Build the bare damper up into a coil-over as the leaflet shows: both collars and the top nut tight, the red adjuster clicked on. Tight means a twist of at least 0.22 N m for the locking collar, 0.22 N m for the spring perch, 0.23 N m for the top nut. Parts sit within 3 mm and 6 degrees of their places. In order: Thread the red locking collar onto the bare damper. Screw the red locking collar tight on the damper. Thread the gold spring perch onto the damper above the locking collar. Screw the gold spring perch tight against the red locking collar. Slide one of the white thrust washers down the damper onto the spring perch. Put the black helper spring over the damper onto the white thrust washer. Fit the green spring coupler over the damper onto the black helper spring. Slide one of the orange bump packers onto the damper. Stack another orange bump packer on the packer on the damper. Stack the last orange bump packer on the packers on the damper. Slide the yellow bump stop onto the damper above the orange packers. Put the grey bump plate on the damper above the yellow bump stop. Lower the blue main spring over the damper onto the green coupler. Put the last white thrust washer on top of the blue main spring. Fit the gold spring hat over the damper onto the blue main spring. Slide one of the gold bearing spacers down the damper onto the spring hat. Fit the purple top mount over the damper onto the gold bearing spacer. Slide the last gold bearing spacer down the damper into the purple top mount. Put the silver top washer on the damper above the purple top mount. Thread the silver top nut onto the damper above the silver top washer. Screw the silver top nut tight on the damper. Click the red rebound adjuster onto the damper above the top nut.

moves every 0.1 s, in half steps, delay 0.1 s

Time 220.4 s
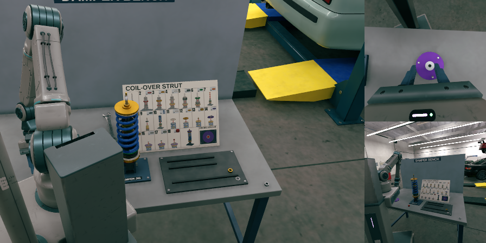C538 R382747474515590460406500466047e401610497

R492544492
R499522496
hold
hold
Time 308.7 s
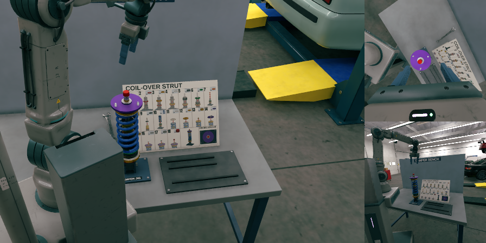C538 R463636507477597505524501597080e432564429

hold
hold
R500500500
hold
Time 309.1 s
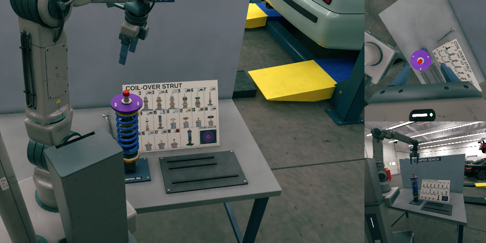C538 R463636507477597505524501597080e432564429

hold
hold
hold
hold
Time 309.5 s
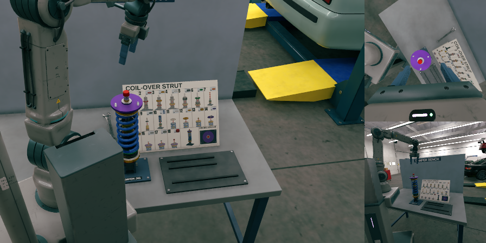C538 R463636507477597505524501597080e432564429

done
